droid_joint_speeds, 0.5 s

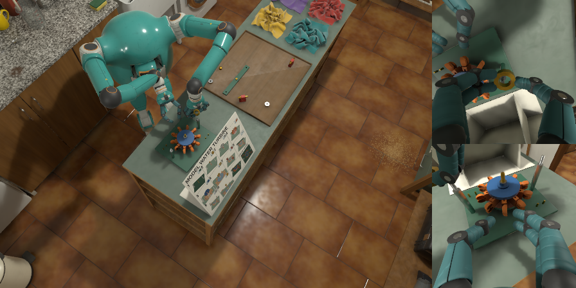R joints 120 29 -100 131 -141 97 40, 441 23 90, 82 7 -56, 8 -100 0, 30, tips 0 -24 146, 12 23 147, -12 23 147. L joints 130 58 -104 100 -65 75 152, 488 129 135, 0 1 -100, -2 100 1, 26, tips 0 25 129, 12 -18 130, -12 -18 130. Torso joints 441. Base. Camera 1248 -169 1520, -37 20 -91, 44 90 2

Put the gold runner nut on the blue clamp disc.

[-0.01, 0.00, -0.01, -0.03, -0.02, -0.02, -0.02, 0.76, 0.000, 0.000, 0.000, 0.000, 0.000, 0.000, 0.000, 0.000, 0.000, -0.11, -0.66, 0.06, -0.84, 0.08, 0.08, 0.07, 0.92, 0.000, 0.000, 0.000, 0.000, 0.000, 0.000, 0.000, 0.000, 0.000, 0.000, 0.000, 0.000, 0.000]
